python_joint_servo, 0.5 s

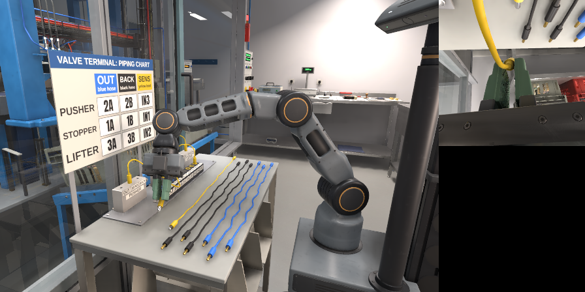R joints -26 29 75 30 73 91, 502 313 105, -14 46 -88, -96 -29 0, 11. Torso joints 297. Base. Camera 139 861 408, 34 -90 -26, -93 -36 1
arm.servo_j([-0.452, 0.510, 1.306, 0.516, 1.278, 1.592])
arm.gripper.move(0.011)
torso.move(0.297)
base.move(0.000, 0.000, 0.000)

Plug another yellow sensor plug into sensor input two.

arm.servo_j([-0.567, 0.365, 1.253, 0.049, 1.520, 1.647])
arm.gripper.move(0.000)
